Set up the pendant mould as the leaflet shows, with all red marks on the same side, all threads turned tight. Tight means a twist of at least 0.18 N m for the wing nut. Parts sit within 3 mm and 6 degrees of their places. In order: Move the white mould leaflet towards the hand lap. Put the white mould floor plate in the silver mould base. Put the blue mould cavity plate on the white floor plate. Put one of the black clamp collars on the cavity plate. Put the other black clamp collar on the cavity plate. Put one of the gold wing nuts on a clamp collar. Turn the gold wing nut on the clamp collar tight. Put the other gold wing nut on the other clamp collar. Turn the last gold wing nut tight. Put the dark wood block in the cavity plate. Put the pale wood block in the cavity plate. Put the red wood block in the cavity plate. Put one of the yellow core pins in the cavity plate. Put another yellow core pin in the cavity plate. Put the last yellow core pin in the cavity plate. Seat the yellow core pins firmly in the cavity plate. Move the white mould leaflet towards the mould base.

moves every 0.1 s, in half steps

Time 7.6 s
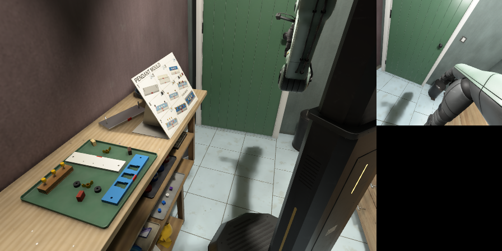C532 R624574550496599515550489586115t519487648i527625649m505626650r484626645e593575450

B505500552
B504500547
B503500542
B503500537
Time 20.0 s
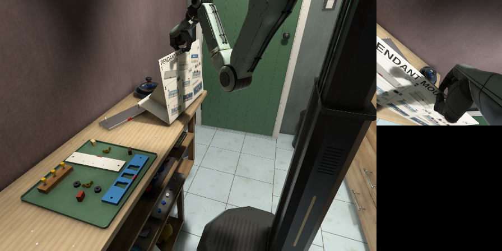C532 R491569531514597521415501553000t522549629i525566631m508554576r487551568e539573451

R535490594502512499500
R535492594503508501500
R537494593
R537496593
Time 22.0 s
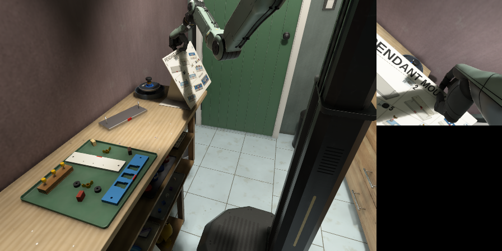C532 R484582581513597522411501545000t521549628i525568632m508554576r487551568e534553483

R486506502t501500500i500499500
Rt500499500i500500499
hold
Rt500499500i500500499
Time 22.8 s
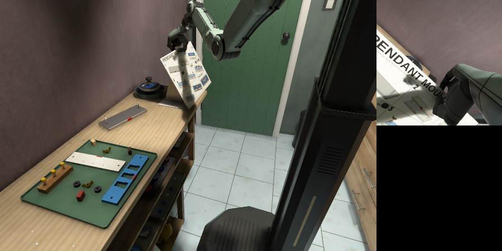C532 R483583582512597523411500545006t521540628i524576631m508553580r487550571e534553482

Rt501488502i499508500m500498509r500499506
Rt500494500i499504500m500500507r500499506
Rt500499499i499500500r500499505
Rt500498499i499502500m500501503r500499504
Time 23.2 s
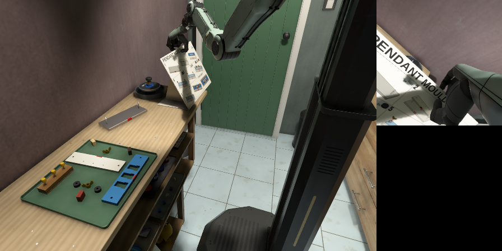C532 R483583582512597523411500545016t522532629i523581631m508553588r487549578e534553482

R500498500
R492482503m500500501
R479460507
R470446510
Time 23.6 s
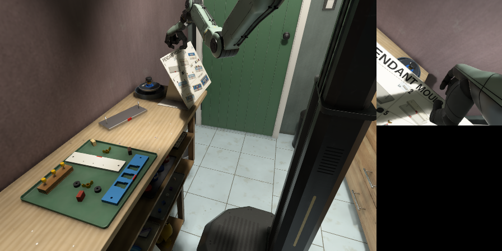C532 R480577583512597523411500545019t522530629i523583631m508553590r487548579e533551484

R468442511t500499500
R467460482494494502500t500496500i500504499
R466486442487488506500t499492501i499507500
R464504409482484508500t498490506i498509505
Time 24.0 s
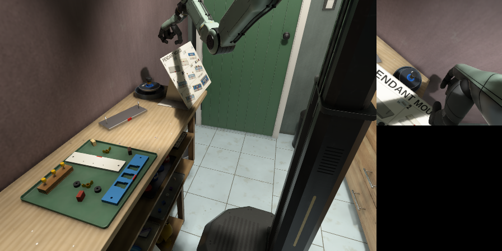C532 R473571575508598518408500540027t522524629i522588631m508553590r487548579e529548486

R457506390478482509500t497493506i498507507
R453508383475480508500t498497504i499504505
R453510383475478508500t499499502
R452510385473478507500t500499501
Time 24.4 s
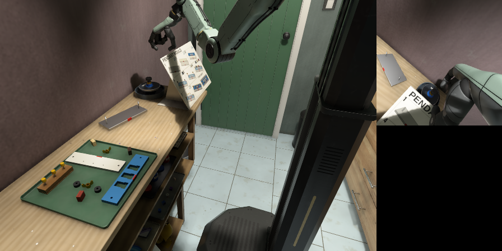C532 R462573549500600502403500525035t519519635i520594637m508553590r487548579e528555478

R452510385472480505500
R451510383478476505500t501500500
R450510382488472502500t501500500
R447512378502464499500
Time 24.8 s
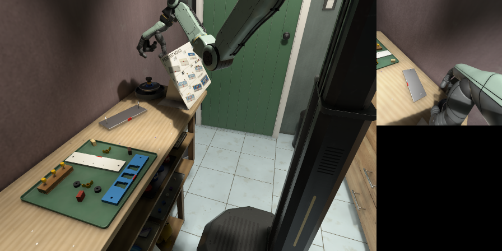C532 R452574523500600491400500506036t520519635i520594637m508553590r487548579e524559470

R445514377515458501500
R445514377522454503500
R447514376525454505500
R447516378525454506500
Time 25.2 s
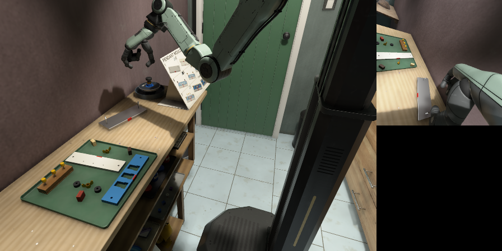C532 R439578496498600509404500472036t521519635i520594637m508553590r487548579e521565456

R448516380524454509500
R449514382515454508500
R449516382506456504500
R446518387492458496500
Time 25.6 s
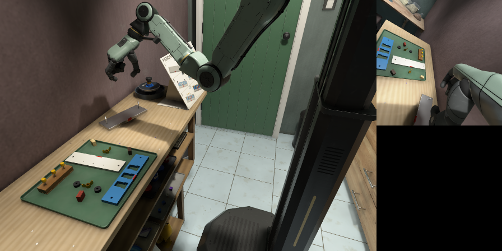C532 R428581470489598516419501441036t521519635i520594637m508553590r487548579e518569444

R445520390484458489500
R443520390480458483500
R441520391479460480500
R445516396480464479500
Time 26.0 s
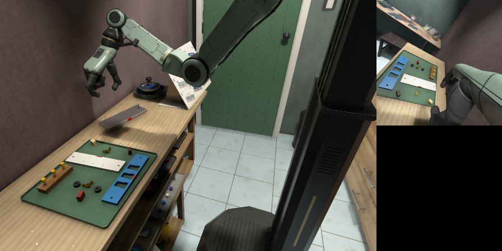C532 R416586446501600501441501419036t521519635i520594637m508553590r487548579e504562441

R452514404484466482500
R455512416486470484500
R462510428491476484500
R467510439494478487500
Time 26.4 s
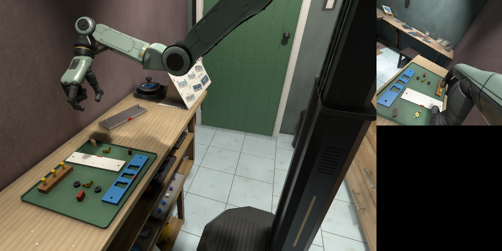C532 R407589427515599495461501408036t521519635i520594637m508553590r487548579e489551438

R469510445494480487500
R473508450494484489500
R477506457496486493500
R486504471497490497500
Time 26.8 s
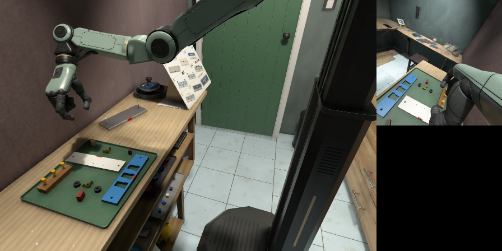C532 R402591417523597494473500404036t521519635i520594637m508553590r487548579e477539434

hold
R498498501500500500500
hold
R500500500
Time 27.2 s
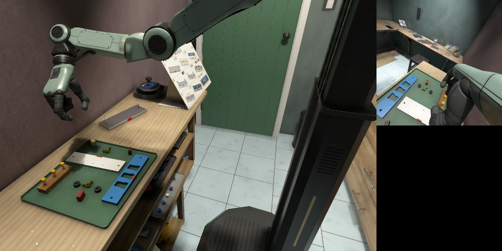C532 R402590416524597494474500404036t521519635i520594637m508553590r487548579e476537434

hold
R500504500
R500512500e500514500
R500524500e500530500
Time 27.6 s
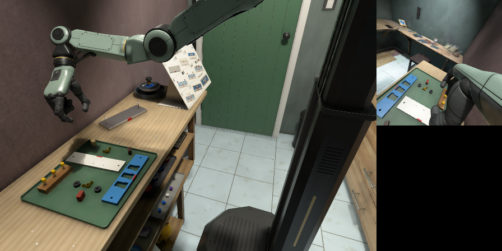C532 R402593416523597494474500404036t521519635i520594637m508553590r487548579e476538434

R500538500e500542500
R500546500e500544500
R500554500e500542500
R500550500e500540500
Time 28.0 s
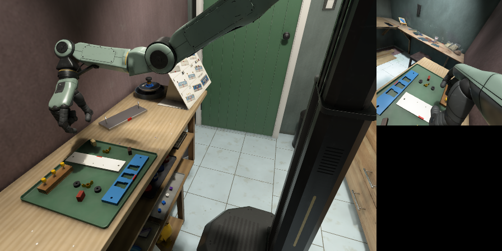C532 R402604416524597494474500404036t521519635i520594637m508553590r487548579e476547433

R500540500e500540500
R500538500e500542500
R500542500e500542500
R500544500e500542500
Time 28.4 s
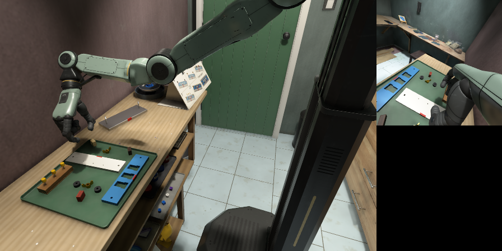C532 R402613416524597494474500404036t521519635i520594637m508553590r487548579e476556433

R500540500e500542500
R500540500e502544499
R500542500e502544499
R502544499e500544500
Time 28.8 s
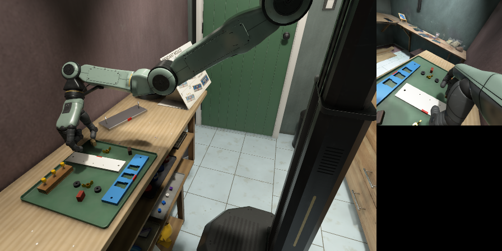C532 R402622416523597494474500404036t521519635i520594637m508553590r487548579e476566433

R500542500e500542500
R500534500e500542500
R500522500e500536500
hold
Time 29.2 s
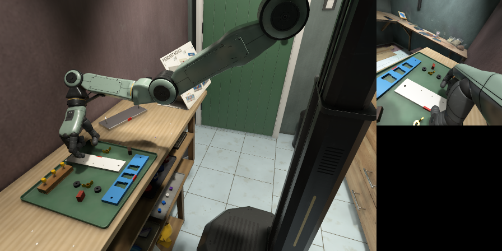C532 R402629416524597494474500404036t521519635i520594637m508553590r487548579e476575433

hold
R500500500
hold
hold
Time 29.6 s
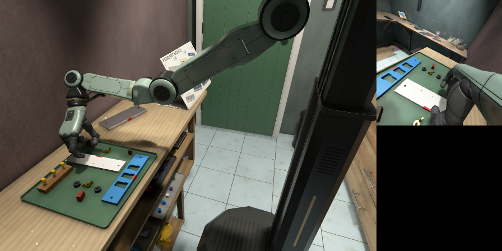C532 R402629416524597494474500404036t521519635i520594637m508553590r487548579e476575433

R501486502
R501474502
R500482500
R500498500
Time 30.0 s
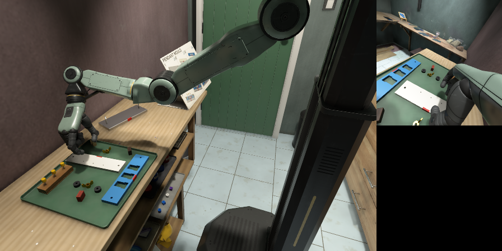C532 R402625416523597494474500404036t521519635i520594637m508553590r487548579e476575434

R500516500
R500526500
R501518502
hold
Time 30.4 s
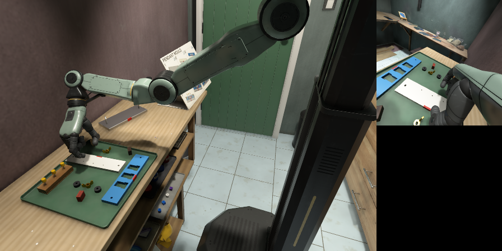C532 R402629417524597494474500404036t521519635i520594637m508553590r487548579e476575434

R500500500
hold
hold
hold
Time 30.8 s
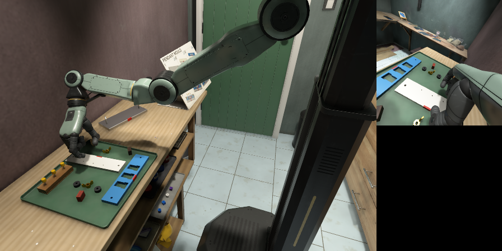C532 R402629416524597494474500404036t521519635i520594637m508553590r487548579e476575434

R497516497500502500500
R495534491
R495544491
R496544495t500501499
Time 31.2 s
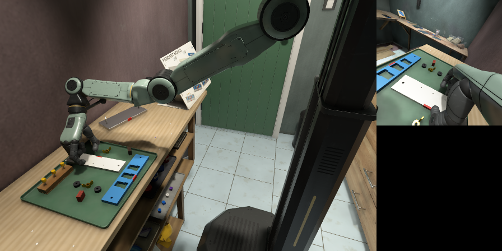C532 R401637415524597493473500404036t521519635i520594637m508553590r487548579e475574433

R499538498t500503499i500497499m500500499r500500499
R500530500t500501498i500499498m500499500r500500501
R500516500t500500499m500499500
R500506500m500500501r500500501
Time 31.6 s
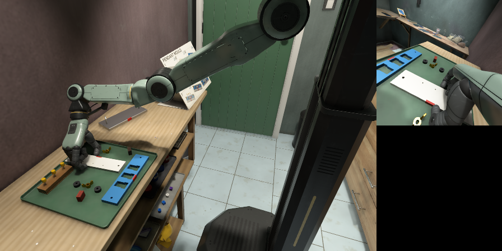C532 R401642415524597494473500404034t521520634i521593635m508552590r487548580e474572433

hold
hold
Ri501498497
Ri501495495
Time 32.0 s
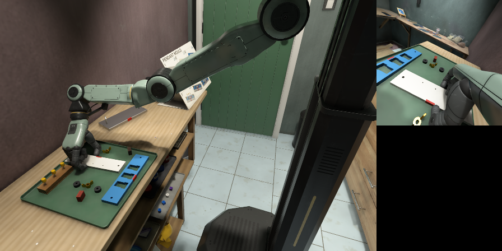C532 R401642415523597494473500404034t521520634i521592633m508552590r487548580e474573433

Ri501495496
Rt500506499i500496501m500500498r500500498
Ri499499503m500500497r500500497
Rt501506497i500499501m500500496r500500497
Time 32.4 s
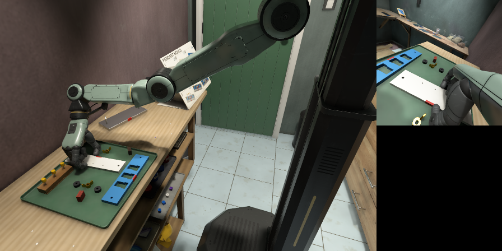C532 R401641415523597493473500404030t521522633i521589633m508553588r487548578e474573433

Ri500498499
R500506500500502500500r500500499
Rt500503499m500500499
R500504500500500500500
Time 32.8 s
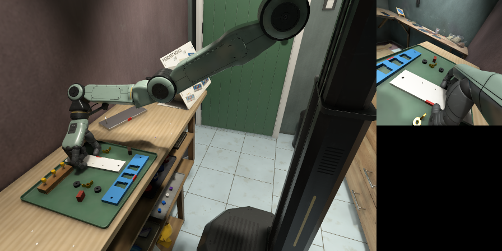C532 R401642415523597493472500404030t521522631i522590632m508553585r487548577e474573433

hold
hold
hold
hold
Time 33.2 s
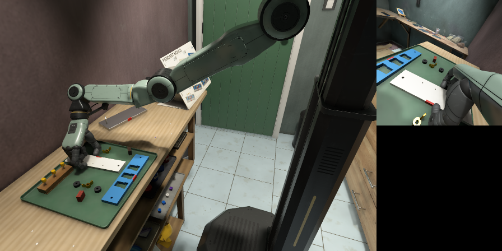C532 R401642415523597493472500404030t521522631i522590632m508553585r487548576e474573433

hold
R500498500t500501500i500499500
R500490500t500499500i500499500
R500474500t500499501i500501501
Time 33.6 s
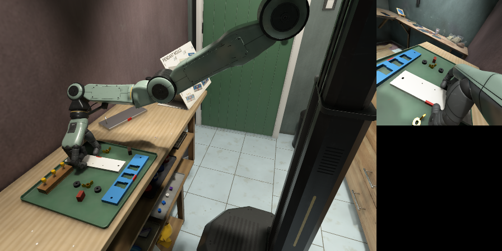C532 R401640415523597493472500404030t521522631i522589632m508553585r487548576e475574433

R502460499t499499502i500501502
R502454499t498497504i499503504m500500502r500500501
R502454499i499503503m500500503r500500502
R500470500i499502502m500500503r500500503
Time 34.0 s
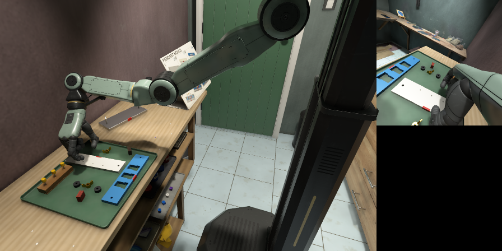C532 R401630415523597493472500404035t520519635i521593636m508552588r487548578e476575433

Rm500500502
hold
Rt501500500m500500501
hold
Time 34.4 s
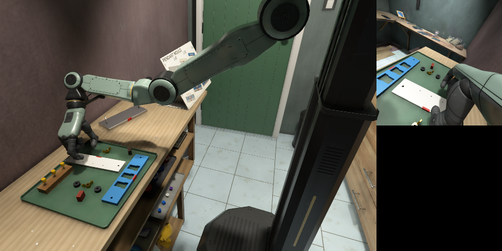C532 R401630415523597493472500404035t520519636i520593637m508552589r487548580e476575433

hold
hold
hold
hold
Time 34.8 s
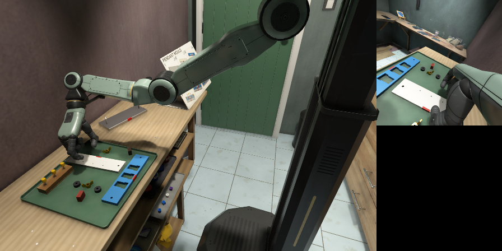C532 R401630415523597493472500404035t521519636i520593637m508552589r487548580e476575433

hold
R499516498
R497534497500498500500
R497542497
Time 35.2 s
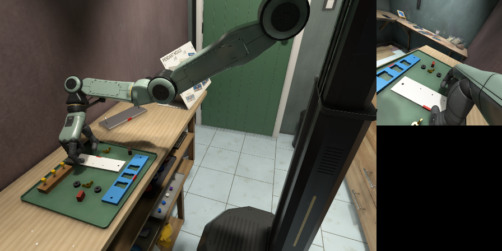C532 R401635414523597493473500404035t521519636i520593637m508552589r487548580e475574433

R497542499
R500536500t500501498i500499499
R500528500
R500516500i500500499
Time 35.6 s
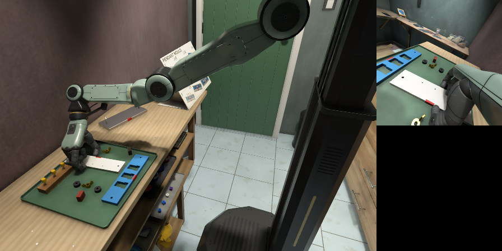C532 R401642414524597493473500404034t521520634i521593636m508552589r487548580e473572433

hold
R500502500
Rt500507500i501493499m500500499r500500499
Rt500515497i502485496m500500496r500500496
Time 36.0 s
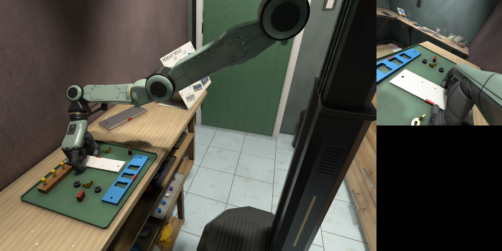C532 R400642414523597494473500404032t521521634i521592635m508552589r487548579e473572433

Rt501521495i503479494
Rm500500496r500500496
Ri503481494m500500496r500500497
Rm500500496r500500497
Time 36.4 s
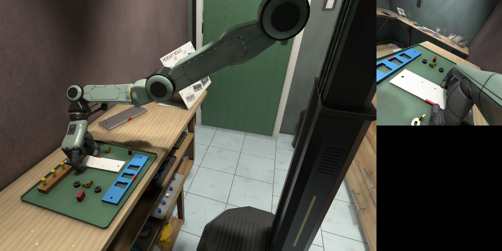C532 R400642414523597494473500404030t521522633i521590635m508553583r487549574e473572433

Rm500500496r500501497
Rm500500496r500501497
hold
R500500500t501510498i502490497m500500499
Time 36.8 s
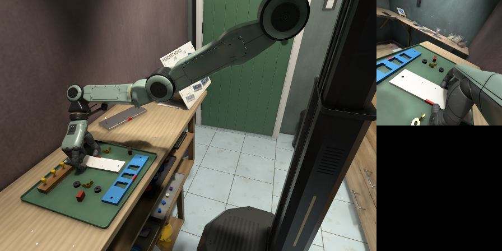C532 R400642414523597493473500404030t521522633i521590635m508553579r487550571e473572433

R500498500t501500500i500499500m500500502r500499502
Rt500505498i500495499m500500509r500499508
R500498500t501514496i502487496m500500506r500500505
Rt501521494i503480494m500501500r500501499
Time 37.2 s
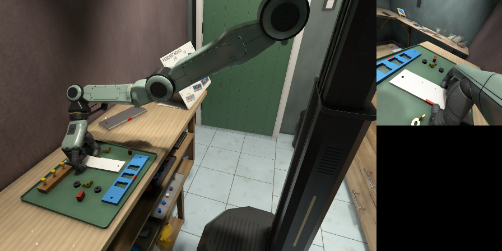C532 R400642414523597493473500404030t522522632i521590635m508552585r487549576e473572433

Rm500500496
Rm500500496
Ri503482494m500500496r500501497
Rr500501497
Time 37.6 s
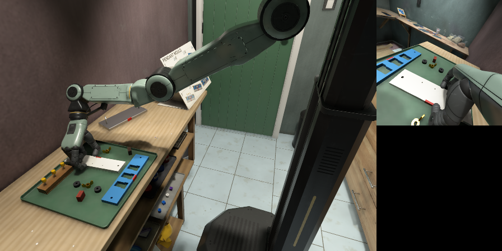C532 R400642414523597494473500404030t522523632i521590635m508553580r487550571e473572433

Rm500500497r500501497
Rm500501497r500501497
R500500500499502498500
R500496500497508492500
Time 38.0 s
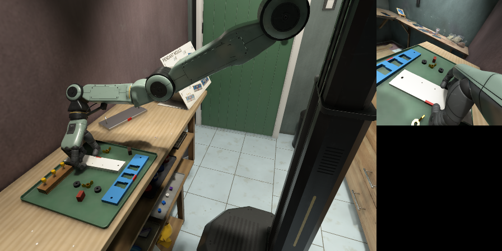C532 R400641414525597493472500404030t521522633i522589634m508554576r487551568e473572433

R499490503493522485500
R495482504489540478500
R496472506485552473500
R498462507480558473500
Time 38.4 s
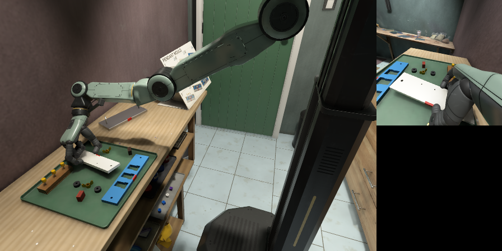C532 R400636414536590474443500418030t520522633i522589634m508554576r487551568e475573436

R501456515482556477500
R507452535490542489500
R514454561497536497500
R519464589498540501500
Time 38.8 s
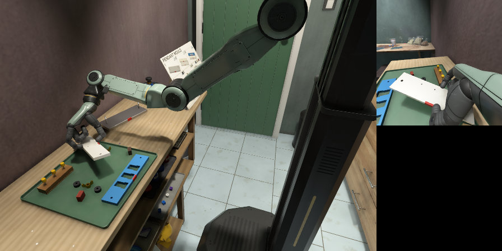C532 R402626424530585457418500442030t520522633i522589634m508554576r487551568e486585440

R523474608498548501500
R524484618499554498500
R526492622499556498500
R526496624500556500500
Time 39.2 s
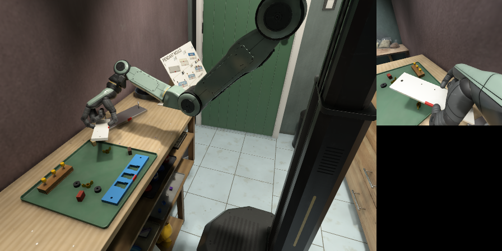C532 R406623450510585448402500480030t520522633i522589634m508554576r487551568e500595448

R528496623500556500500
R526496624500556500500
R526496624499558498500
R526496622501558497500t504520494i502484495
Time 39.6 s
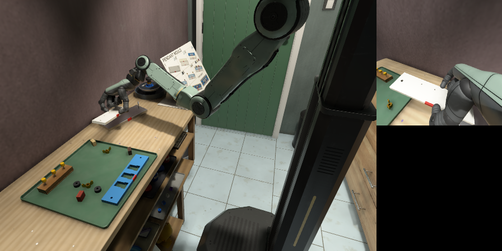C532 R411622477487584447403500524030t520522633i522589634m508554576r487551568e512601452

R524496618502556499500
R524496612502552499500
R522502598502546499500
R512514570502534499500
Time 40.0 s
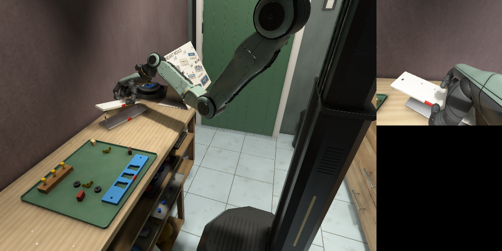C532 R415622500469584456419500558030t522522633i521589634m508554576r487551568e518603455

R507524540502520499500
R501518516
hold
R500500500
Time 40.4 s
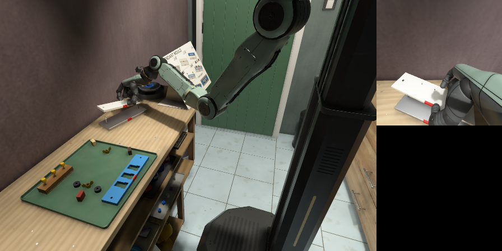C532 R415624504467584458422500563030t522522633i521589634m508554576r487551568e519604455

hold
hold
hold
hold
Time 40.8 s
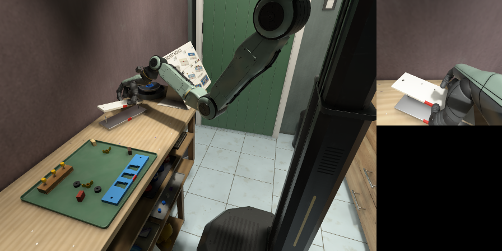C532 R415625504467585458422500563030t522522633i521589634m508554576r487551568e519604455

hold
hold
R499500498502500493500
R497502499504500486500
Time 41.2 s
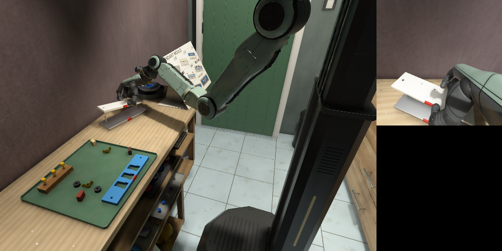C532 R415625504470586459422502563030t522522633i521589634m508554576r487551568e519603455

R497502499507498483500
R497500499506498481500
R497500499504500482500
R497502499505500484500
